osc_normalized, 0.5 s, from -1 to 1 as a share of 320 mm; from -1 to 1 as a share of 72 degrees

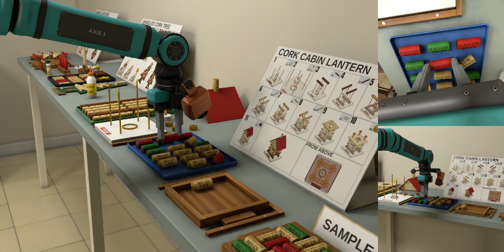R 585 -48 47, 0 0 -100, 100 4 0, 43. Camera 49 -1037 431, 49 81 -31, 86 -52 0

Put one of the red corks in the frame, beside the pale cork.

[-0.073, -0.320, 0.059, 0.002, 0.000, -0.027, 0.27]
